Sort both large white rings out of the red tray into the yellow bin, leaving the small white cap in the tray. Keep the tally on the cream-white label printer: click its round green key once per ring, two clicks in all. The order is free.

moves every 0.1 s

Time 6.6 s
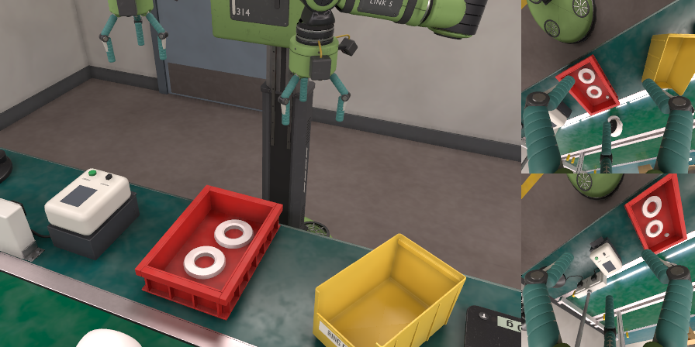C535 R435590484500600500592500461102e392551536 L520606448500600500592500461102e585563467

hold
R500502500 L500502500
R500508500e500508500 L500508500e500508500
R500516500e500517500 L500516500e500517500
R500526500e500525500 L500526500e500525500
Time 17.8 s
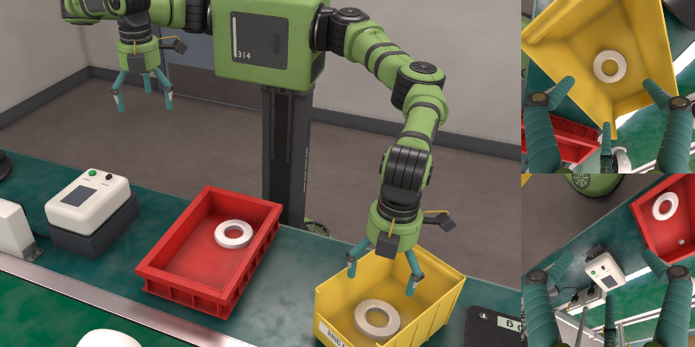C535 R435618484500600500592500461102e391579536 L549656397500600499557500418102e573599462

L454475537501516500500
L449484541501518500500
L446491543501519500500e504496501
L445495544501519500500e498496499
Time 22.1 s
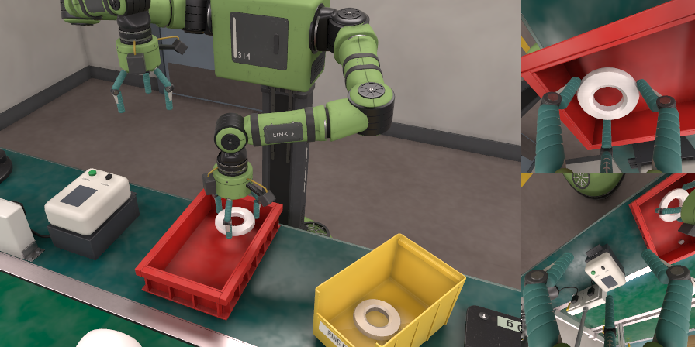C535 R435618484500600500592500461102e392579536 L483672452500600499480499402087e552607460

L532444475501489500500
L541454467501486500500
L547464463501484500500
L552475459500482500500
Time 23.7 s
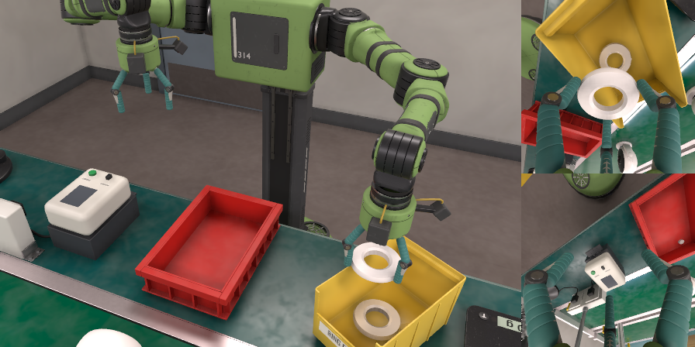C535 R435618484500600500592500461102e391579536 L549653397500600501557501418087e574598462

L513505489
hold
hold
hold
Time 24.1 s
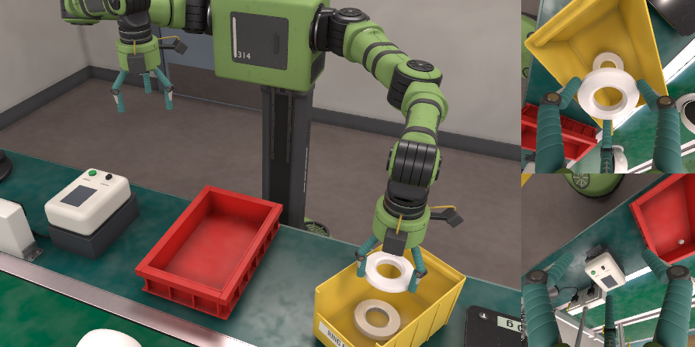C535 R435618484500600500592500461102e391579536 L552654395500600500560500420087e571598462

hold
hold
L500514500500499500500
L500529500
L500546500
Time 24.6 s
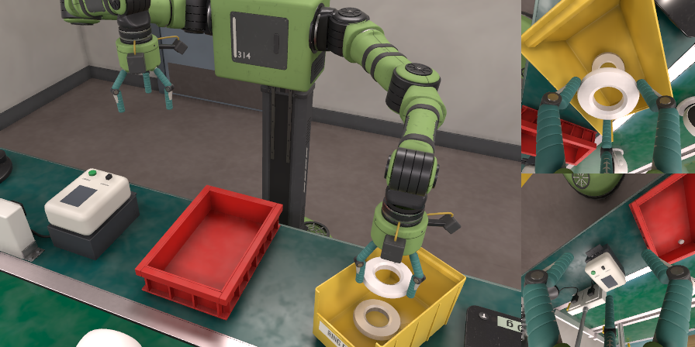C535 R435618484500600500592500461102e392579536 L552659395500600501561500421087e571600462

L500554500e494522500
L500556500e490522500
L500553500
L500542500
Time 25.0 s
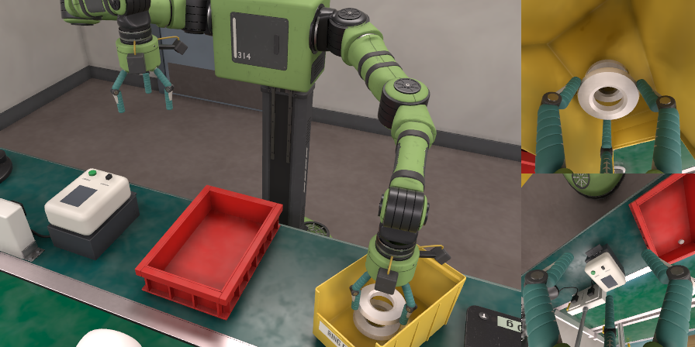C535 R435618484500600500592500461102e392579536 L552678395500600501561501421087e568607461

L499532500
L500519500
L500509500499500500514
L500503500
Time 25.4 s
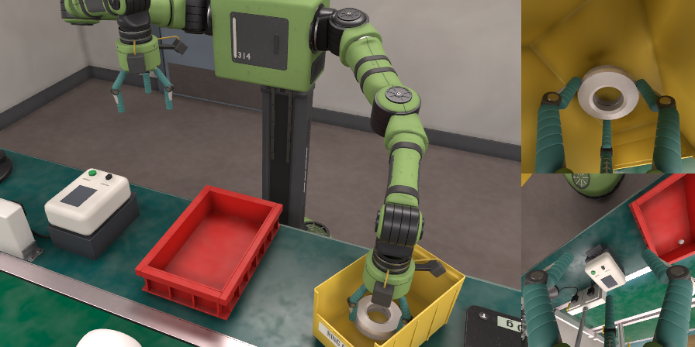C535 R435618484500600500592500461102e392579536 L552684395500600500561500421090e564612462

hold
hold
hold
hold
R489506498500500500460 L500485500
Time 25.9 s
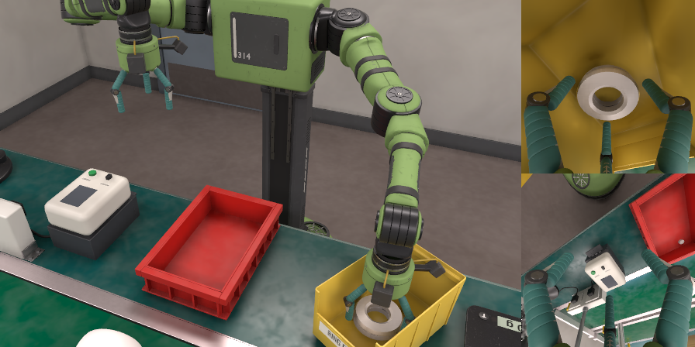C535 R435618484500600500592500461102e392579536 L552684395500600500561500421101e565612462

R477512495500500500460 L500469500
R461520491500500500460 L500450499
R451525489500500500460 L500441501
R445529487500500500460 L500435500
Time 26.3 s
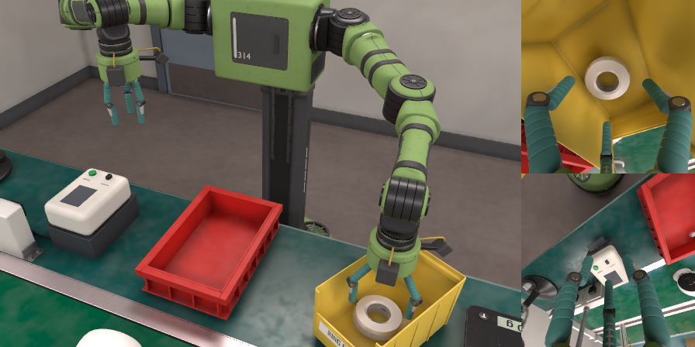C535 R422624481500600500592500461048e388583539 L552668394500600499561499421101e570606462

R444532487500500500460 L500434501
R446536488500500500460 L500434504
R451540489 L500436510501500500500e512469504
R462542492 L500441522
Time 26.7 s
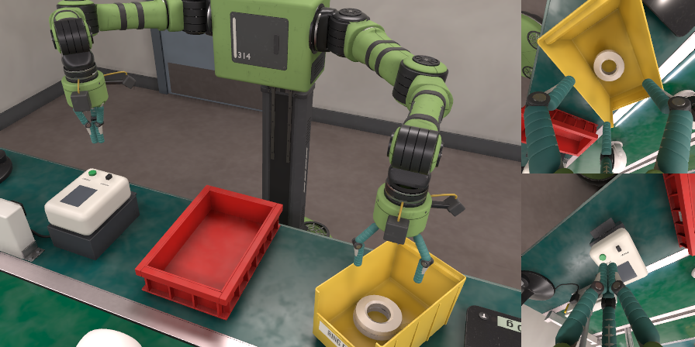C535 R404637477501600501592499461002e385589543 L552646396500600499561500421101e574596462

R475539494499500501500 L499450535
R487527497 L499466543
R495514498 L500481543
L500493531
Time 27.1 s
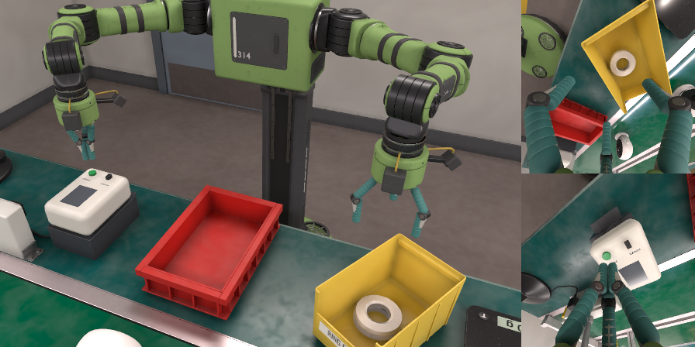C535 R399645476500600500592500461002e384594544 L552635410500600499561499421101e586591468

R500502499
hold
hold
R500500500
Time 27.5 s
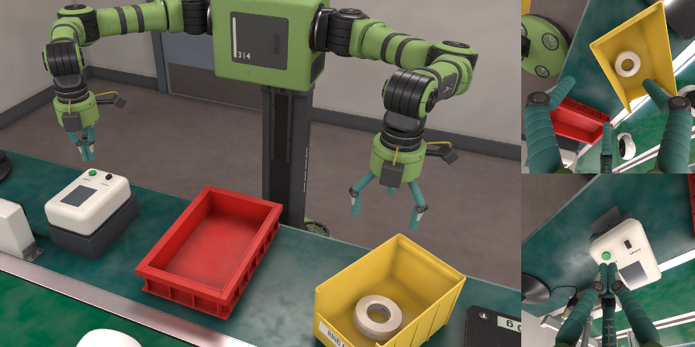C535 R399646476500600500592500461002e384594544 L552635412500600500561500421101e590591470

L500500501
hold
hold
hold
R499509501
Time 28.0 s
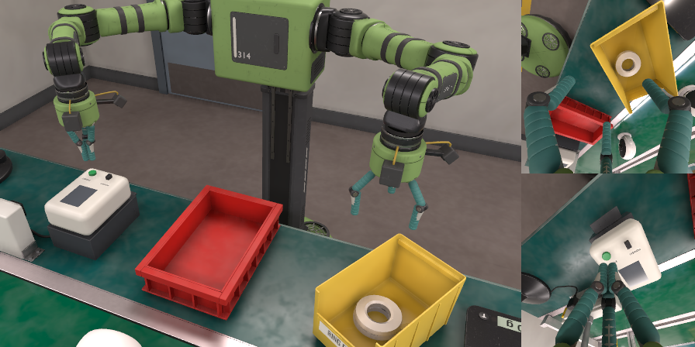C535 R399646476500600500592500461002e384594544 L552635412500600500561500421101e590591470

R499517502
R498524503
R498523502
R499521501
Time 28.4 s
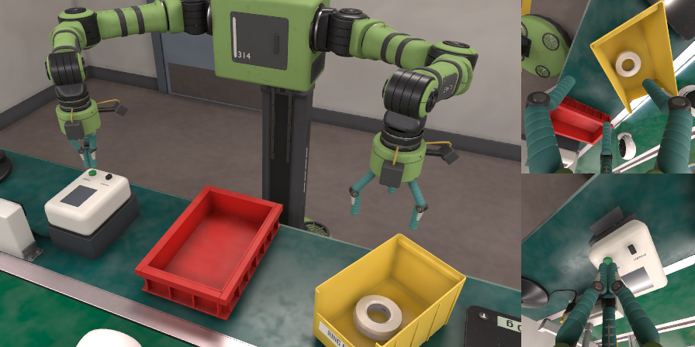C535 R399652477500600500592500461002e384597545 L552635412500600500561500421101e590591470

R500517501
R500511500
R500503500
R500491500e500493499
